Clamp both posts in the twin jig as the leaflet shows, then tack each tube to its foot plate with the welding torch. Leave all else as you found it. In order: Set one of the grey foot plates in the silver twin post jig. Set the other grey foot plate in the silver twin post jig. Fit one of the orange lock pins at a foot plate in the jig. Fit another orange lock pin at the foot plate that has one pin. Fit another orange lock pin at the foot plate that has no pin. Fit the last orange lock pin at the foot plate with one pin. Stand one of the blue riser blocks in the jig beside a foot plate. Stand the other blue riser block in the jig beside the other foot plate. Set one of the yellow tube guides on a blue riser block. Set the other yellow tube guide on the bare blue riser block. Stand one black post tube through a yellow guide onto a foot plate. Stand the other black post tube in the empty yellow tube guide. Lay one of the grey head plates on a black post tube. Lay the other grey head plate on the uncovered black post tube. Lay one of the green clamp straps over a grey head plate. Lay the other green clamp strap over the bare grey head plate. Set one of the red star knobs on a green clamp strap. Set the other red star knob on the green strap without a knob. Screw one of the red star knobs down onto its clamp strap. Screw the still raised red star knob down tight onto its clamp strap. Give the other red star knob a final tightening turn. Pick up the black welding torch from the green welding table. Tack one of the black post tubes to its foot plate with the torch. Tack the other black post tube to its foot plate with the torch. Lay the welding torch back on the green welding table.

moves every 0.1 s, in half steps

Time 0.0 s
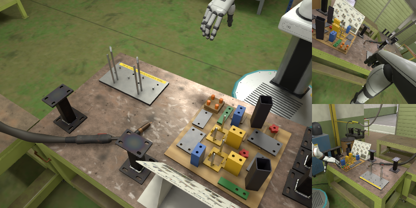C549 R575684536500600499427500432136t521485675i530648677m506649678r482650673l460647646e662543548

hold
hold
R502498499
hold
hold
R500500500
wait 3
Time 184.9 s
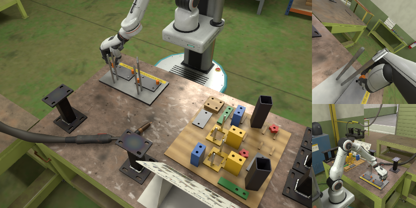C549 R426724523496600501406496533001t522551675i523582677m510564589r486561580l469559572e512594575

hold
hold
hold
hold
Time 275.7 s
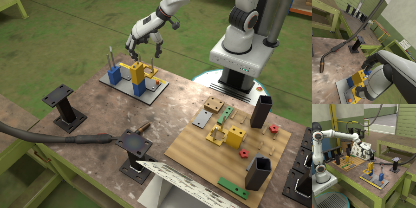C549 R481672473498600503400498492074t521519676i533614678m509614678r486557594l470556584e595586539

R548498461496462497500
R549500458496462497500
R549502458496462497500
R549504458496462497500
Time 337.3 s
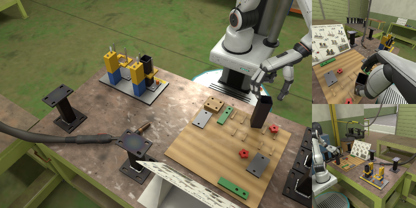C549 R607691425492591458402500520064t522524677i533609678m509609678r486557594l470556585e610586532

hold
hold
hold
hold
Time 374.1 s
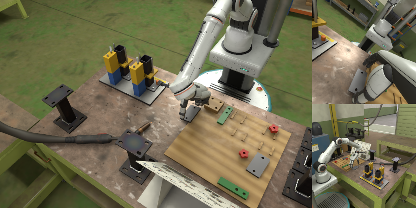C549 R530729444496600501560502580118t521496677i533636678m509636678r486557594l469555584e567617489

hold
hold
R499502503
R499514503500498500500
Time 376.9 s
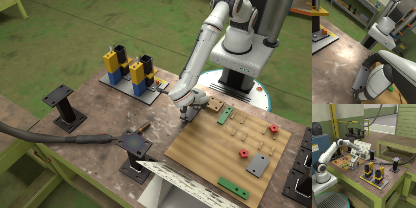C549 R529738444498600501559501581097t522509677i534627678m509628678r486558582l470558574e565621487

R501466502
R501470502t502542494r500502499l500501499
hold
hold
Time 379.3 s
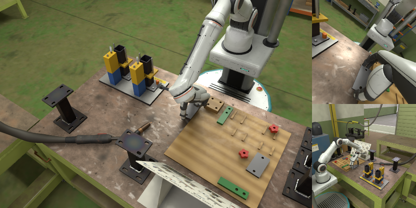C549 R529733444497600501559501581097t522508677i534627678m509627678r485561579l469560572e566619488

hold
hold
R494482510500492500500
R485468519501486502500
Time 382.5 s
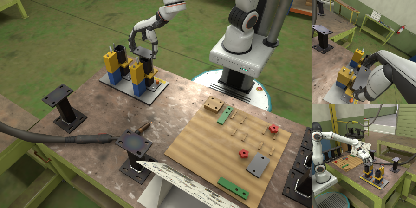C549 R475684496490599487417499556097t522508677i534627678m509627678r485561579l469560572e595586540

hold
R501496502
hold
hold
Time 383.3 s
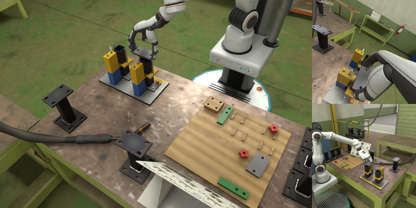C549 R475684496489599487417499556097t522508677i534627678m509627678r485561579l469560572e595586540

hold
Rt503536497m499482498
hold
hold
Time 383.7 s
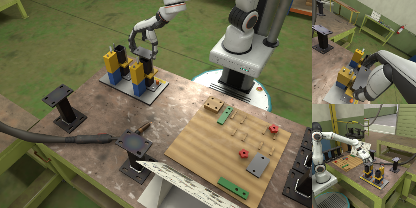C549 R475684496489599487417499556098t522508677i534627678m509627678r485561579l469560572e595586540

Rt502537496
hold
hold
hold
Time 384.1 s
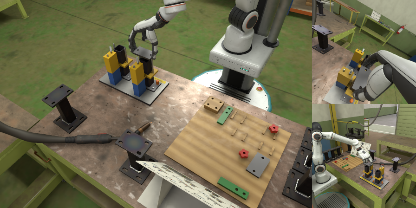C549 R475684496489599487417499556097t523508677i534627678m509627678r485561579l469560572e595586540

hold
hold
hold
hold
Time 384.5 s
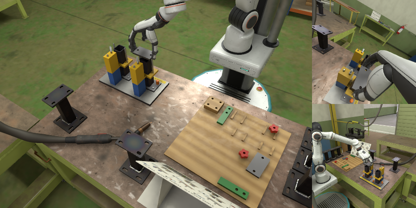C549 R475684496489599487417499556097t523508677i534627678m509627678r485561579l469560572e595586540

hold
hold
R505504502501504502500
R508512503500506504500
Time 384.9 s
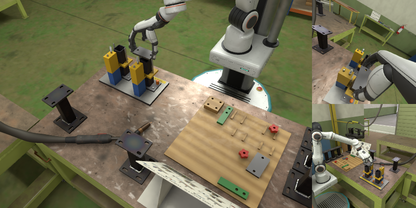C549 R476684496489598487418498557097t523508677i534627678m509627678r485561579l469560572e595586540

R505514502
R503508501
R501506502
R501508502
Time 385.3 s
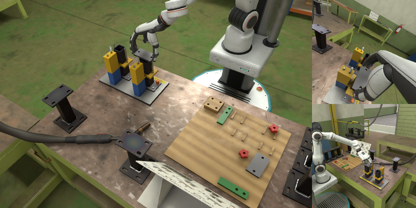C549 R476687496487598487419497558097t522508677i534627678m509627678r485561579l469560572e594586540

R501508502
R501506502
Rt501536496
hold
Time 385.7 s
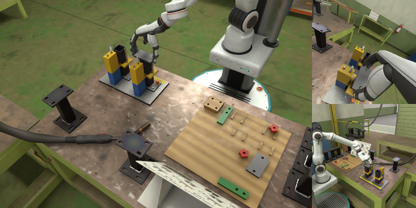C549 R476689496487598487419497558097t522508677i534627678m509627678r485561579l469560572e594586539

hold
hold
hold
R502496499t501535497i499482500m500483497
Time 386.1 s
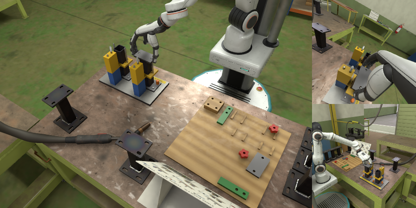C549 R476689496487598487419497558098t522508677i534627678m509627678r485561579l469560572e594586539

hold
hold
R503496501
hold
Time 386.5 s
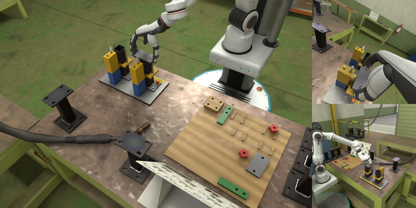C549 R476689496487598487419497558098t522508677i534627678m509627677r485561579l469560572e594586539

hold
R501504502
R501514502
R501514502
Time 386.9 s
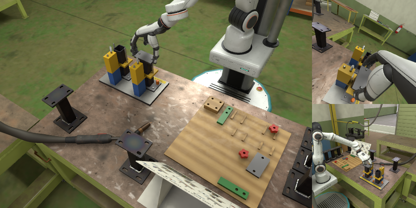C549 R476691496487598487419497558098t522508677i534627678m509627677r485561579l469560572e593586539

hold
hold
R503506501t501523499i499488500m500489499
Rt500505500i500497500m500497500
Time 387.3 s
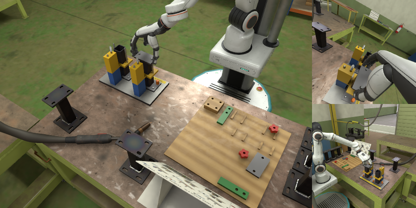C549 R476691496487598486419497558098t522508677i534627678m509627677r485561579l469560572e593586539

Rt500499500i500501500m500501500
Rt500499500i500501500m500501500
Rt500499500i500502500m500502500
Rt500498500i500502500m500502500
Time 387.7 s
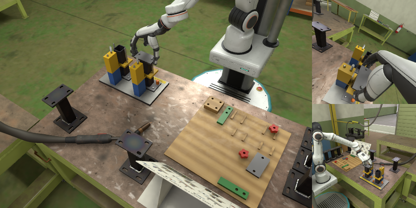C549 R476692496487598487419497558103t522506677i534630678m509630677r485561579l469560572e593586539

Rt500492500i500507500m500506500r500499502l500499502
Rt500492500i500507500m500507500r500500505l501497506
R500498500i500504500m500504501r500499506l500498504
Ri500499500r501495507l501498507
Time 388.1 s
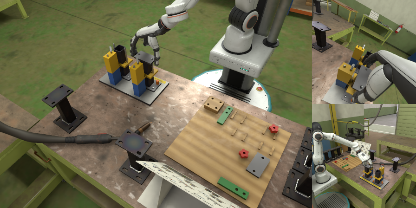C549 R476692496487598487419497558118t522498677i534637678m509636677r485561584l469557577e593586539

Rr501496506l500500504
Rm500499500r500499506l500501504
Rr500501505l501500502
Rr500500503l501500502
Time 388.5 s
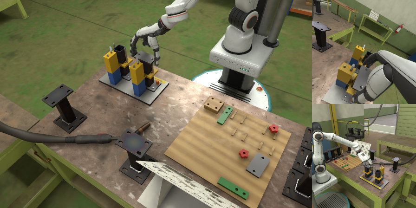C549 R476692496487598487419497558117t522497677i534635678m509636678r486557592l469558582e593586539

Rr500500502l501499501
Rl500499501
Rl500499501
hold
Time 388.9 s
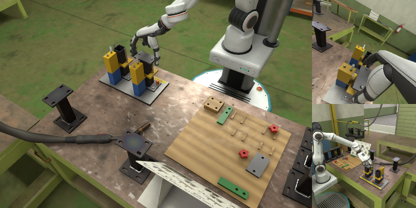C549 R476692496487598487419497558117t522497677i534635678m509635678r486557594l469556583e593586539

Rl501499501
hold
hold
hold
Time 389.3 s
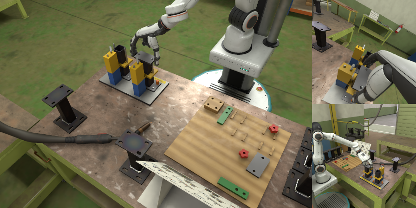C549 R476692496487598487419497558117t522497677i534635678m509635678r486557594l470555584e593586539

hold
hold
hold
hold
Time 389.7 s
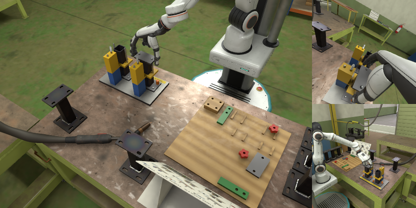C549 R476692496487598487419497558117t522497677i534635678m509635678r486557594l470555584e593586539

hold
hold
hold
hold
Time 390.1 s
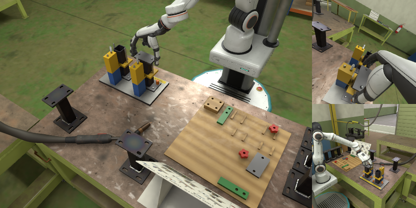C549 R476692496487598487419497558117t522497677i534635678m509635678r486557594l470555584e593586539

hold
hold
hold
hold
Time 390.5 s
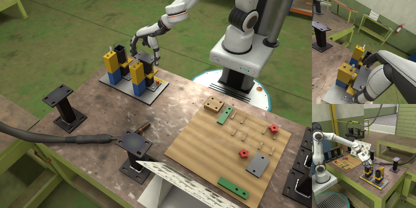C549 R476692496487598487419497558117t522497677i534635678m509635678r486557594l470555584e593586539

hold
hold
hold
hold
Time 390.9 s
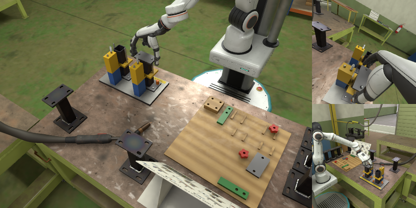C549 R476692496487598487419497558117t522497677i534635678m509635678r486557594l470555584e593586539

hold
hold
R501480502
R502462499
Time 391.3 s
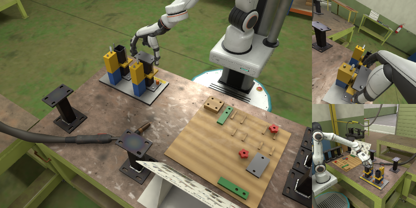C549 R476690496487598487419497558117t522497677i534635678m509635678r486557594l470555584e593586539

R513452489
R526452476
R544454458503496501500
R559462440503490501500
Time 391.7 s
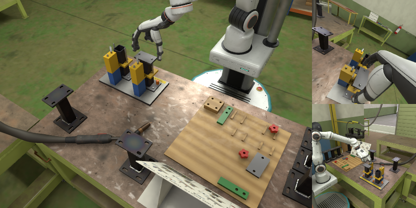C549 R482680491486598487418496557117t522497677i534635678m509635678r486557594l470555584e599585542

R569474428504482500500
R571484427504476498500
R570492425504472498500
R571496423504468498500
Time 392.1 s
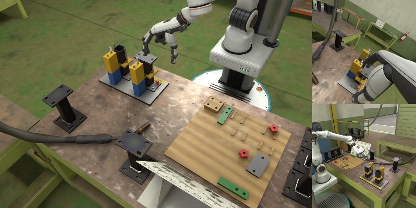C549 R497676476487599489410493544117t522497677i534635678m509635678r486557594l470555584e604585545

R570500421505466496500
R570504421503468496500
R569506422503468496500
R570506421503468496500
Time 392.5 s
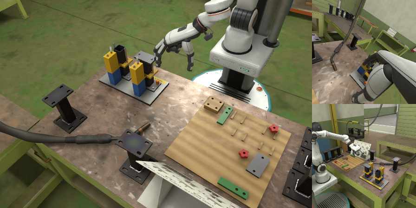C549 R511677461490599490403492524117t522497677i534635678m509635678r486557594l470555584e605585546

R569506422503470496500
R570506421503472496500
R570506421501474497500
R569506422501474497500
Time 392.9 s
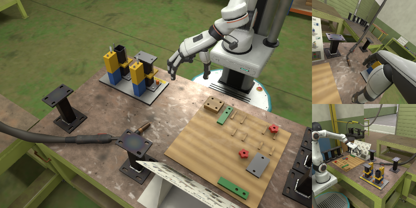C549 R528678443493599492400493501117t522497677i534635678m509635678r486557594l470555584e603585543

R569508419500474496500
R568508420500476496500
R569506422501476497500
R569506422501474497500
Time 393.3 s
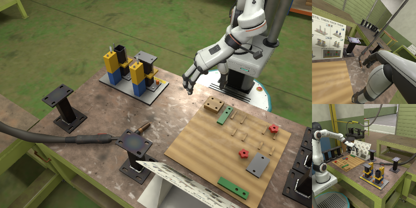C549 R543679426495600493402494483116t522497677i534635678m509635678r486557594l470555584e602586535

R569506422501474497500
R569506422501472497500
R570506421501470497500
R569506422502470499500
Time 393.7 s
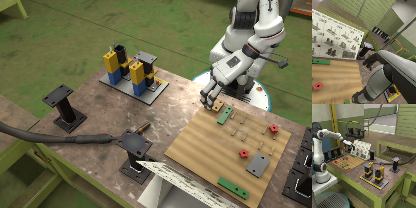C549 R558681409497600495407495463117t522497677i534635678m509635678r486557594l470555584e602587526

R570506421502468499500
R570506421501468497500
R570506421501468497500
R569506422501470497500
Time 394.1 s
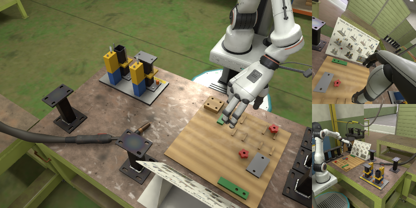C549 R574682392498600498418497443117t522497677i534635678m509635678r486557594l470555584e603590516

R569506422499472498500
R564506426499476498500
R559506435499480498500
R550504447499486498500
